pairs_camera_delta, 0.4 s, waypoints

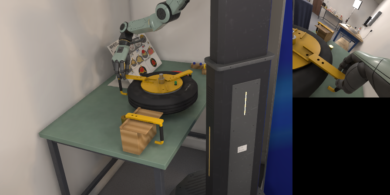R -121 -127 1863, 9 91 40, -43 40 -81, 26, tips 19 37 148, 31 82 150, 8 82 149, -14 52 68. Base. Camera 1647, -8 -88 -47

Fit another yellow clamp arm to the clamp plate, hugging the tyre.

position x=-25 y=-13 z=+7 rotation rx=+0.4 ry=-1.6 rz=+3.1 grip=-15 thumb thumb_x=+4 thumb_y=+35 thumb_z=-16 index index_x=-2 index_y=-20 index_z=-6 middle middle_x=-1 middle_y=-17 middle_z=-7 ring ring_x=+0 ring_y=+0 ring_z=+0 | base forward=+0 left=+0 turn_left=+0.0
